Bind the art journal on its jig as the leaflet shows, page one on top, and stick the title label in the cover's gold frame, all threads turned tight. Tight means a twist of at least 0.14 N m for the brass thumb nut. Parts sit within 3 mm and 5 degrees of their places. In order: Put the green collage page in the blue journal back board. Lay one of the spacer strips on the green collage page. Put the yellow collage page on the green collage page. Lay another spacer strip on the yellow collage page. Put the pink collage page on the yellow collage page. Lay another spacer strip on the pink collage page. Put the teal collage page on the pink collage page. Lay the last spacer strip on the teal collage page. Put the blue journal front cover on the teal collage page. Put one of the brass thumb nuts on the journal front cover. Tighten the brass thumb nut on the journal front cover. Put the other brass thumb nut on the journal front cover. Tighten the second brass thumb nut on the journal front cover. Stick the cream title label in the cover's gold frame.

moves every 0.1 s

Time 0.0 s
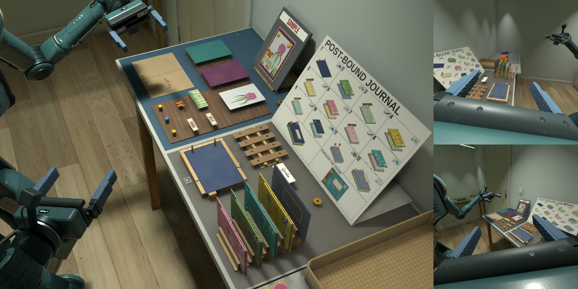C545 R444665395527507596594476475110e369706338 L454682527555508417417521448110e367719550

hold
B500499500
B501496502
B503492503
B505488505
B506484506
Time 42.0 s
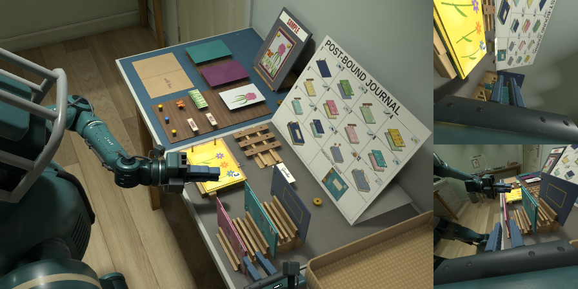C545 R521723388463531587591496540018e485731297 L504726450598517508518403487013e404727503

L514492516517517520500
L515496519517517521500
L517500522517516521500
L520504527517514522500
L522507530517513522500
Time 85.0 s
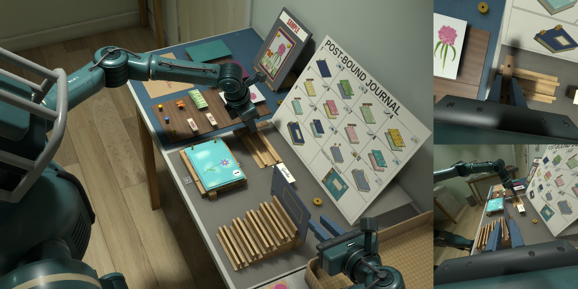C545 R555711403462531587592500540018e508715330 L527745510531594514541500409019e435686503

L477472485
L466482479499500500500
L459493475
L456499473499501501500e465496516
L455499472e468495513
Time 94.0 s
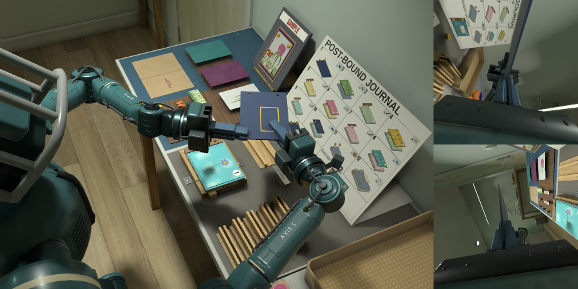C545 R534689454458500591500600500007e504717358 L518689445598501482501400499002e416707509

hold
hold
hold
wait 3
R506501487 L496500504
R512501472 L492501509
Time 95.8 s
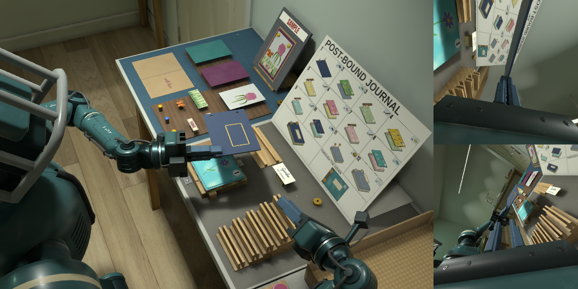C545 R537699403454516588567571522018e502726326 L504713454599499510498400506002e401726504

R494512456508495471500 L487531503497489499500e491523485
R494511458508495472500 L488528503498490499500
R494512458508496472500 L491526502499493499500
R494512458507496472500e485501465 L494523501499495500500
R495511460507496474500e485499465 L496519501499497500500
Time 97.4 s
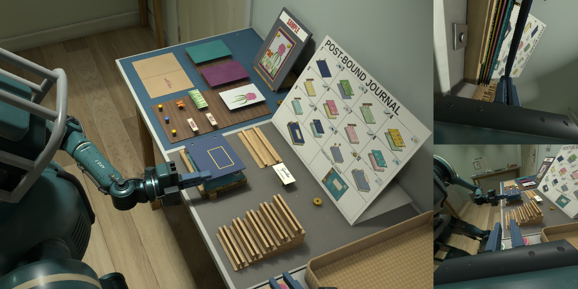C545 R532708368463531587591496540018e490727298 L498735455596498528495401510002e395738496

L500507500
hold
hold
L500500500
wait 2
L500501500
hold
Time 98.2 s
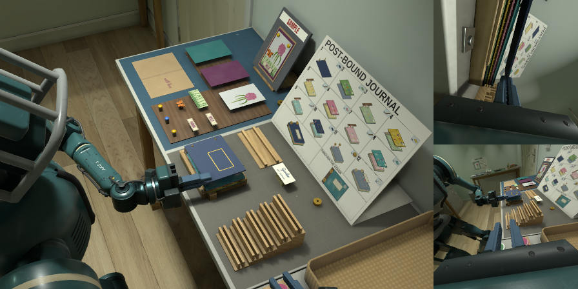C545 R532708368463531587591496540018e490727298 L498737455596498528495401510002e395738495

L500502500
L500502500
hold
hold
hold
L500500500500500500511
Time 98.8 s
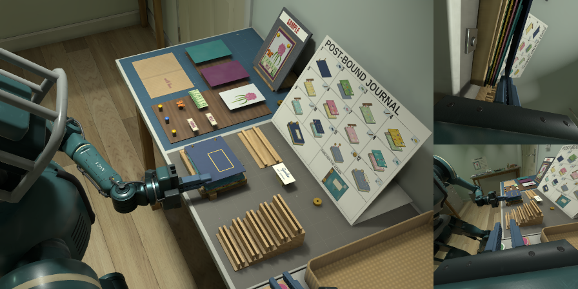C545 R532708368463531587591496540018e490727298 L498737455596498528495401510002e395738495

hold
hold
hold
hold
hold
L501500492
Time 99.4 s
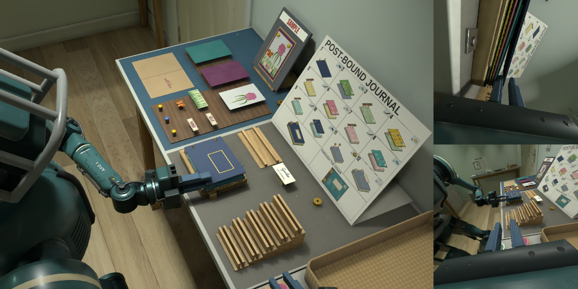C545 R532708368463531587591496540018e490727298 L498737455596498528495401510013e395738495

L503499484
L504497480
L504492481
L502479487e515503495
L499467493e515497501
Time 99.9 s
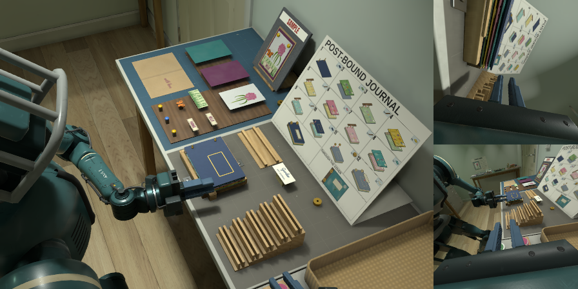C545 R532708368463531588591496540018e490727298 L499731446596498528495401510013e401743490

L498464497
L498468498
L499477498
L500486499
L500493500
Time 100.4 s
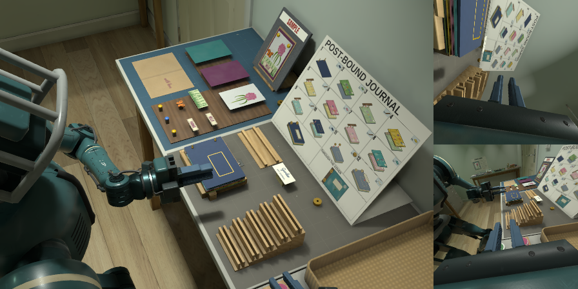C545 R532708368463531587591496540018e490727298 L499718446596498528495401510013e406741490

hold
hold
hold
B503502500
B512509499
B524517498
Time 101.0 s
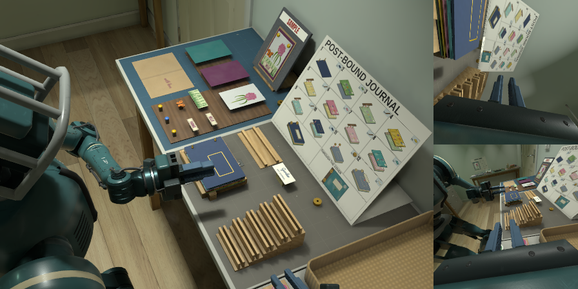C545 R534708371463531588592496540018e491727300 L501718448596498527495401510013e408741492

B534524497
B539528497
B539528497
L500500500 B532523497
B522516498
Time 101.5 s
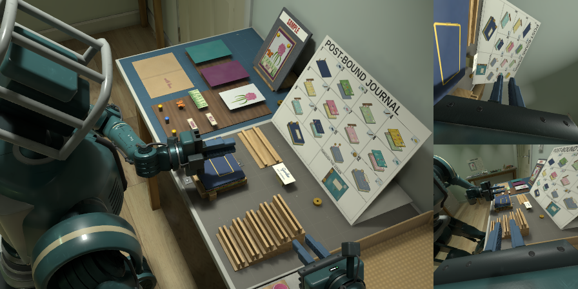C545 R545708389464531588592496539018e502727319 L513718467596498526495401510013e421741512

B510507499
hold
hold
hold
hold
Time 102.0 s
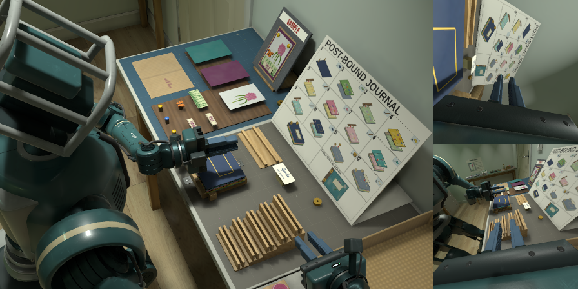C545 R547708391464531588592496539018e503727321 L514718469596498526495401510013e423741514

hold
L502501500495502505521
L505503499488503511500
L515504496482505517500
L525507492477507521500
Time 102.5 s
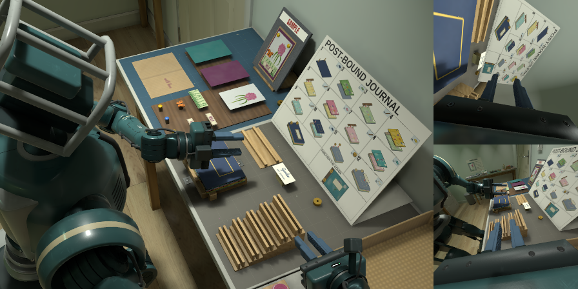C545 R547708391464531588592496539018e503727321 L519719468596520519514405529034e427740514

L532508488475507524500e538488493
L535510486474505526500e543486488
L537511485475504528500
L539513484476502529500
L540515483477500529500
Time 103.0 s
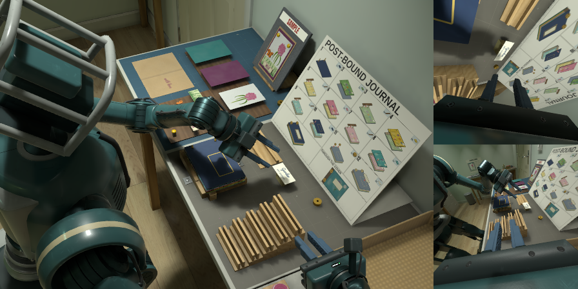C545 R547708391464531588592496539018e503727321 L539726460574566492555446564034e449733506

L540517482479499529500
L536519483482498527500
L534520484485498526500
L531522486489498521500
L527523487493498515500
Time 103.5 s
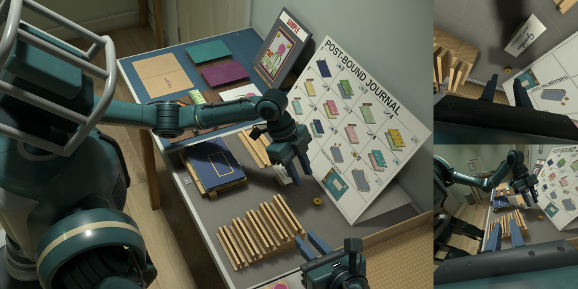C545 R547708391464531588592496539018e503727321 L558736452539587470567495574034e470720489

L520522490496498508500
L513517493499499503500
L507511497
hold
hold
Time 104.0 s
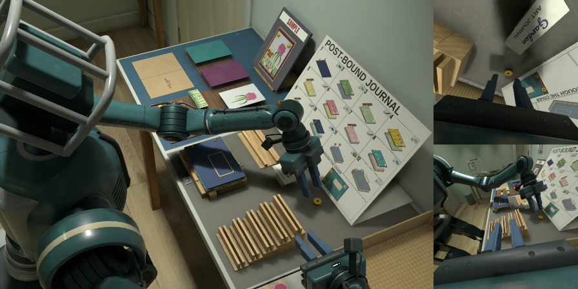C545 R547708391464531588592496539018e503727321 L563742449535588469566500575034e474715482

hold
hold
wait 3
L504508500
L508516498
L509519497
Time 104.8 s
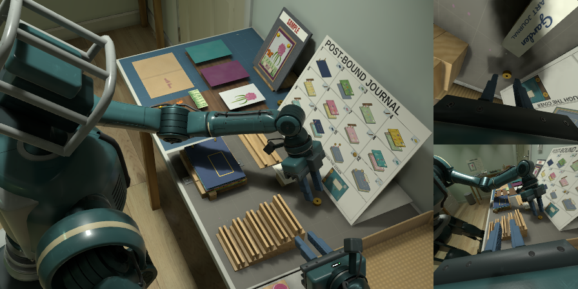C545 R547708391464531588592496539018e503727321 L564746448535588469566500575034e474716481

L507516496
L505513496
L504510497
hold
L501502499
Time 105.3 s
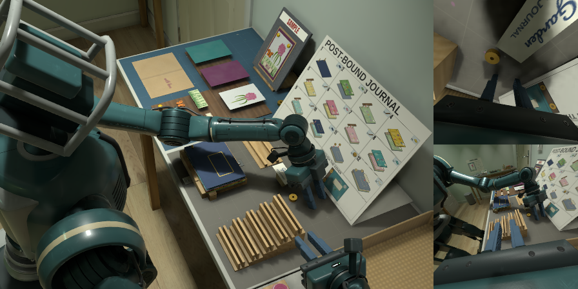C545 R547708391464531588592496539018e503727321 L567752447535588469566500575034e475715478

hold
L500500500
hold
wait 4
L493488504503505500500
L486476507507511501500
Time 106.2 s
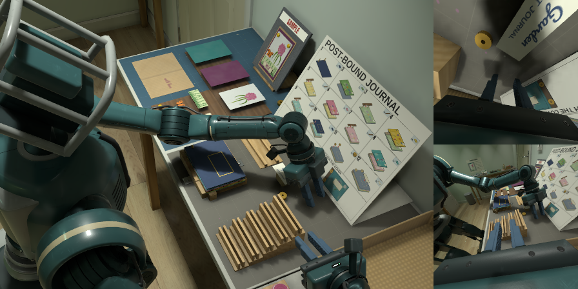C545 R547708391464531588592496539018e503727321 L566750447534589470568499573034e475715479

L480470508513520502500
L476471508518528504500
L475476506519532505500
L475483504518533506500
L476491503516534508500
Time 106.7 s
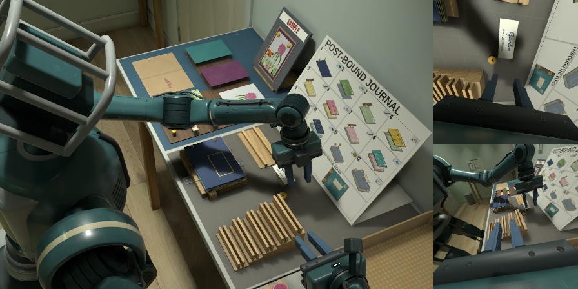C545 R547708391464531588592496539018e503727321 L552736451515598487597489523034e477707483

L478496501514534509500
L481504500511529509500
L485511500509522507500
L491514500505514504500
L495513500502506502500
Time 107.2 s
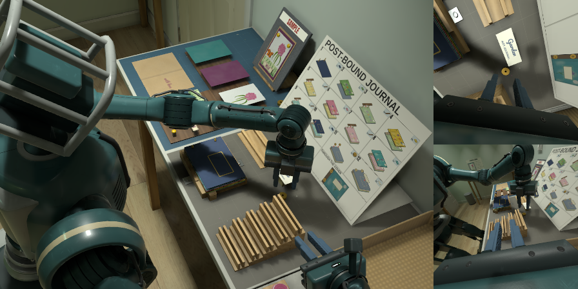C545 R547708391464531588592496539018e503727321 L544740451500600500598500480034e479704481

L498508500
hold
hold
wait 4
L500510501
L501519502
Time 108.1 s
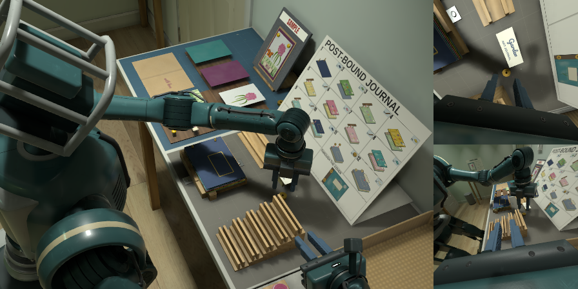C545 R547708391464531588592496539018e503727321 L544742451500600500598500480034e478706481

L501522502
L500519501
L500516500
L500512500
L500507500
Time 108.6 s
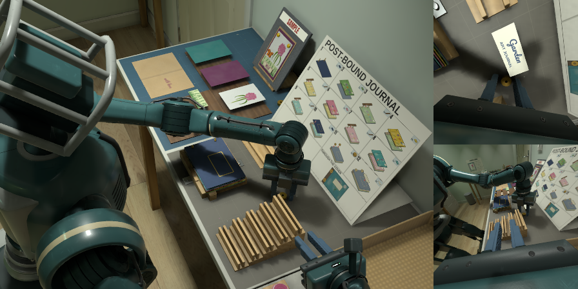C545 R547708391464531588592496539018e503727321 L544753451500600500598500481034e477710481

L500502500
hold
hold
hold
L500500500500500500466
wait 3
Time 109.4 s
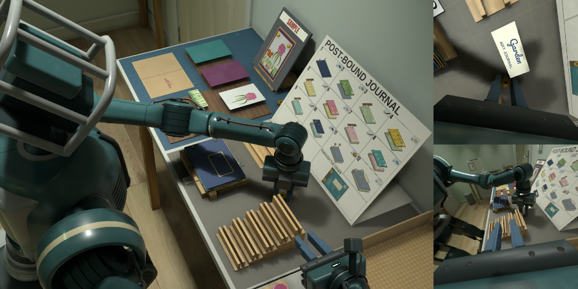C545 R547708391464531588592496539018e503727321 L544753451500600500598500481020e477710481

hold
hold
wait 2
L498486502
L493470504
L483457511500497500500e498485526
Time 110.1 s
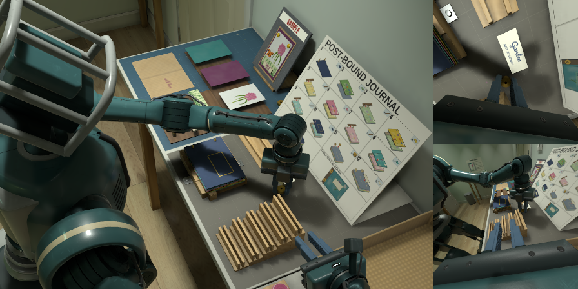C545 R547708391464531588592496539018e503727321 L542745452500600500598500481019e477709483

L473455518500493500500e494478541
L466462523500482500500e488478548
L462472524499470501500e483481547
L465483523499463501500e481480543
L468489521500460501500e479476540
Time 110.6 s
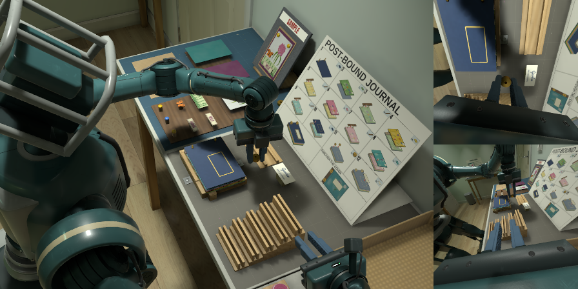C545 R547708391464531588592496539018e503727321 L525729464501600500596499526019e470698506

L471493519500460501500e479473535
L472495518499459500500e477467533
L473497518499459500500e475470530
L474499517499460500500e477483524
L475501516500460501500
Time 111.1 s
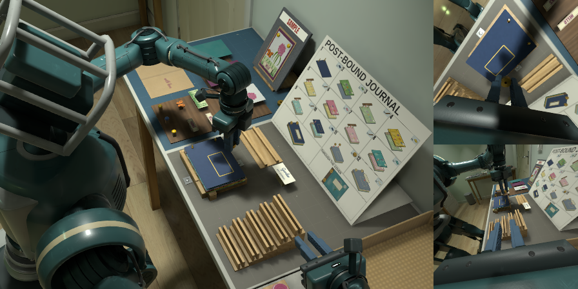C545 R547709391464531588592496539018e503727321 L510727473501600500553500585019e457685522

L475502515500460501500
L476501515500460500500
L477503515500461500500
L478505514500461500500
L478507514500460500500
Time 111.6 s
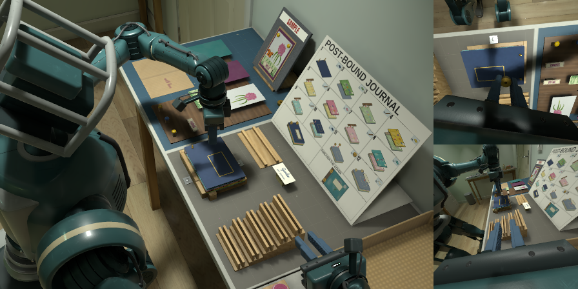C545 R547708391464531588592496539018e503727321 L497729481500600500483500598019e445687531

L479508513500461500500
L480510513500461500500e476501512
L482511511500466500500
L485513508500472500500
L489514506500481500500
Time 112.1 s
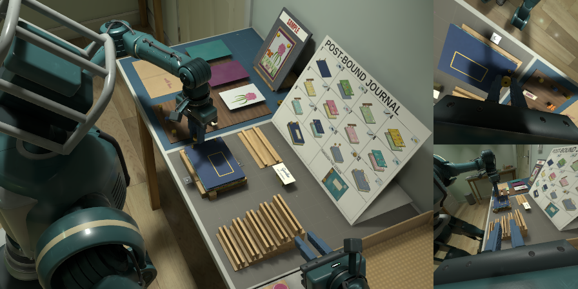C545 R547708391464531588592496539018e503726321 L488735486500600500429500570019e434688537

L493512505500490500500
L496508502500496501500
hold
hold
hold
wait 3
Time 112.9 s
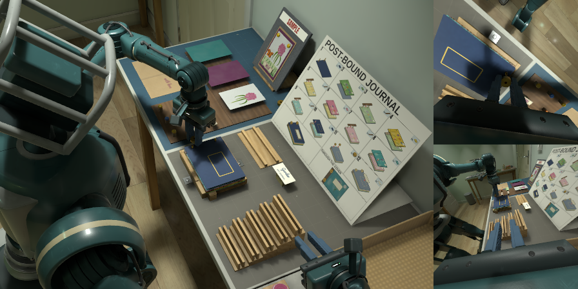C545 R547708391464531588592496539018e503726321 L486737487499600500425500566019e432690537

L498501497
L495503495
L496505495
L498505498
L500505499
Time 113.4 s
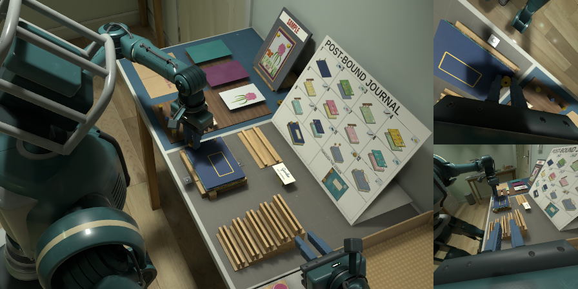C545 R547708391464531588592496539018e503726321 L485739486499600500425500566019e432691537

L500505500
L500503500
hold
hold
L500500500500523500500
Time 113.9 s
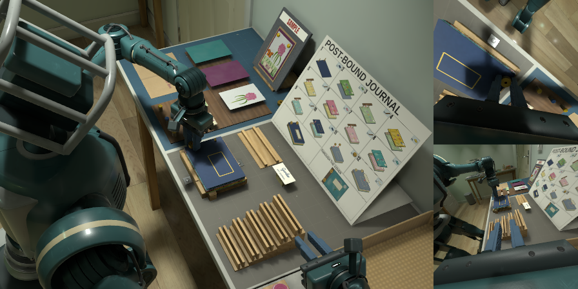C545 R547708391464531588592496539018e503726321 L485740485499600499427500569019e431692537

L500500500500546500500
L500500500500556500500
L500500500500556500500e500496501
L500500500500556500500
L500500500500557500500
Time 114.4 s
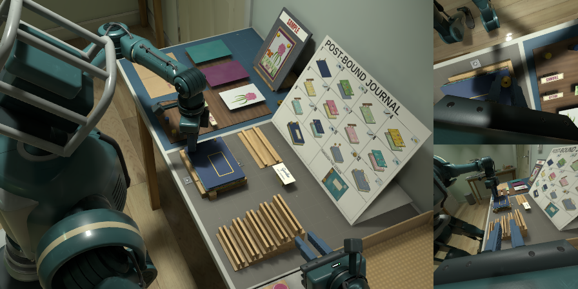C545 R547708391464531588592496539018e503727321 L485741485500600500520500598019e431691537

L500500501500557501500
L500500501500557501500
L500500501500556501500e499497501
L500501501500556500500
L500501501500556501500
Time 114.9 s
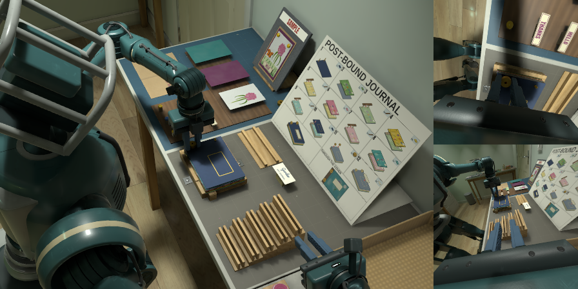C545 R547708391464531588592496539018e503727321 L485741485500600500595500531019e431690537

L500501501500556501500
L501501501500556501500
L501501501500557501500e500497501
L501501501499557501500
L501501501500556501500
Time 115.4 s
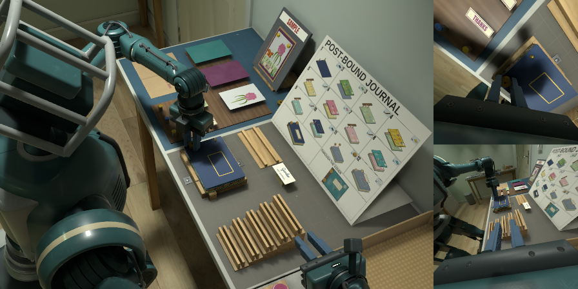C545 R547708391464531588592496539018e503727321 L485741485499600500575500434019e431690538

L501501501500556500500
L501501500500557500500
L501501500500556500500e499497501
L501501500499557500500
L501501500499556501500
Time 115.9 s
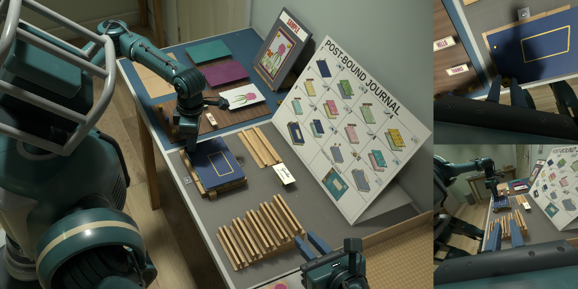C545 R546708391464531588592496539018e503727321 L485741485500600500481500402019e431689538

L501501500500553501500
L501501500500534500500
L501501500500513500500
hold
hold
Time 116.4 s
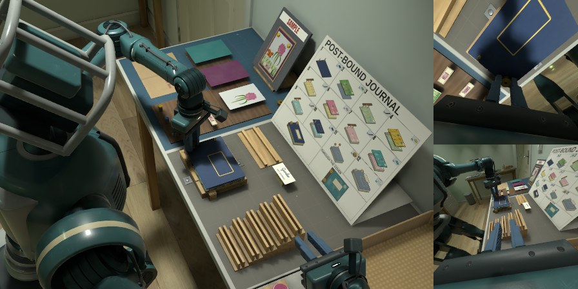C545 R547708391464531588592496539018e503727321 L485741486500600500443500418019e431689537

L501501500500477499510
L501500500500453499508e500499500
L501500500500443500500
L500500500500444500500
L500500500500445499500
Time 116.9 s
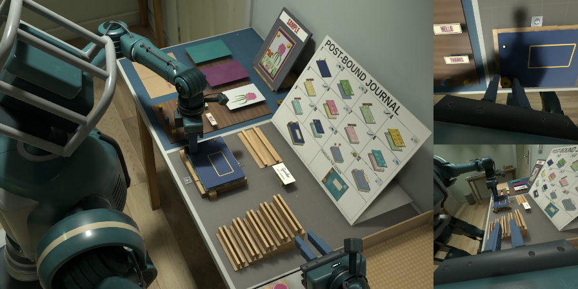C545 R547708391464531588592496539018e503727321 L485741486500600500524500403027e432690537

L500500500501444499500e500500500
L500500499500443500500
L500500499500443500500
L500500500500443500500e499499501
L500500500501444500500
